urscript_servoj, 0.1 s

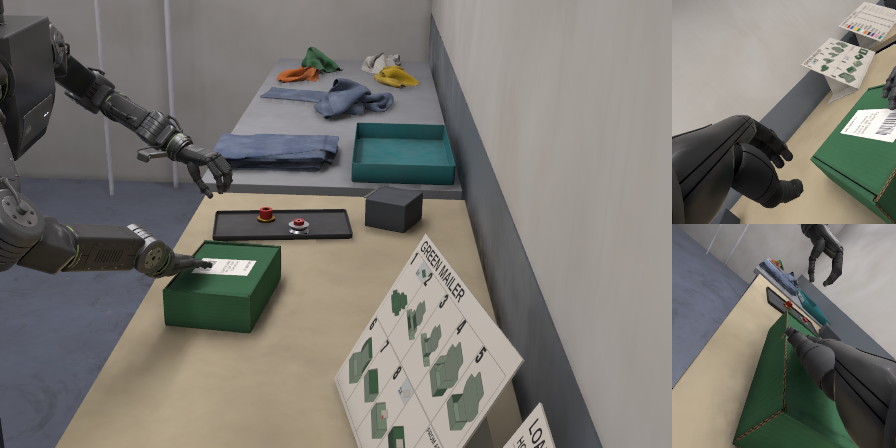R joints 36 56 -79 111 -113 20 157, 385 -97 56, 9 22 -97, 37 90 24, 22, tips 46 87 63, 22 120 82, 7 122 92, -13 118 87, -34 104 71. L joints 8 64 -41 130 6 -28 49, 441 160 178, 40 -25 -88, -75 47 -47, 22, tips 13 -22 104, 17 -57 105, 3 -57 105, -10 -57 102, -23 -59 92. Torso joints 820. Base. Camera 623 -1639 787, 4 93 -36, 100 -4 2
servoj([0.6274, 0.9692, -1.3761, 1.9308, -1.9641, 0.3547, 2.7427]) # right
rq_move(186) # right
set_thumb([0.046, 0.087, 0.063]) # right
set_index([0.022, 0.120, 0.082]) # right
set_middle([0.007, 0.122, 0.092]) # right
set_ring([-0.013, 0.118, 0.087]) # right
set_little([-0.034, 0.104, 0.071]) # right
servoj([0.1331, 1.1150, -0.7103, 2.2708, 0.0995, -0.4963, 0.8630]) # left
rq_move(185) # left
set_thumb([0.013, -0.022, 0.104]) # left
set_index([0.017, -0.057, 0.105]) # left
set_middle([0.003, -0.057, 0.105]) # left
set_ring([-0.010, -0.057, 0.102]) # left
set_little([-0.023, -0.059, 0.092]) # left
set_torso([0.820])
set_base([0.000, 0.000, 0.0000])

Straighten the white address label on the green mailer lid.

servoj([0.7072, 1.1278, -1.3895, 2.0193, -1.7164, 0.3749, 2.5645]) # right
rq_move(190) # right
set_index([0.022, 0.121, 0.080]) # right
set_middle([0.005, 0.123, 0.091]) # right
set_ring([-0.014, 0.121, 0.084]) # right
servoj([0.1320, 1.1145, -0.7101, 2.2712, 0.0979, -0.4969, 0.8631]) # left
set_thumb([0.012, -0.021, 0.104]) # left
set_ring([-0.010, -0.056, 0.102]) # left
set_base([0.000, 0.000, 0.0003])
